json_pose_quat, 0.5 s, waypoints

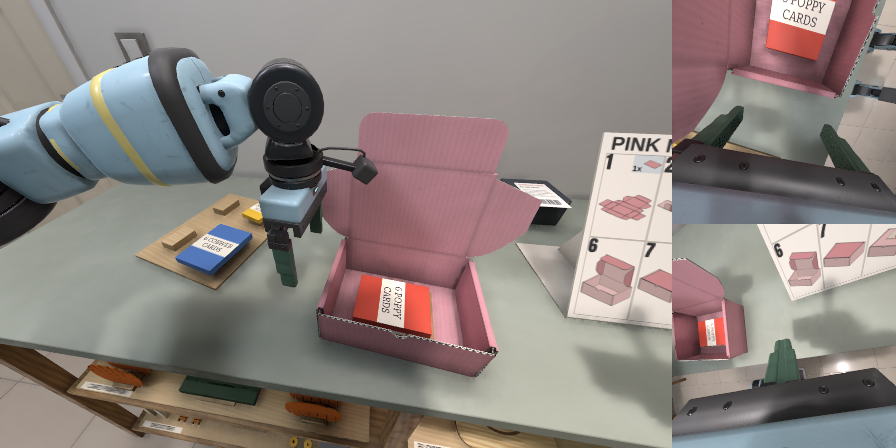R 394 -358 180, 44 20 -87, -1 -97 -23, 0. L 500 93 121, 1 0 -100, -99 13 -1, 108. Base. Camera 232 11 376, 79 10 -60, 12 -99 0
{"right": {"position": [0.394, -0.358, 0.180], "rotation": [0.112, -0.967, 0.034, -0.224], "gripper": 0.000}, "left": {"position": [0.500, 0.093, 0.121], "rotation": [0.003, -0.661, 0.750, -0.005], "gripper": 0.108}, "base": [0.000, 0.000, 0.000]}

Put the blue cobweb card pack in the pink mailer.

{"left": {"position": [0.523, 0.204, 0.118], "rotation": [0.001, -0.778, 0.628, -0.001]}}
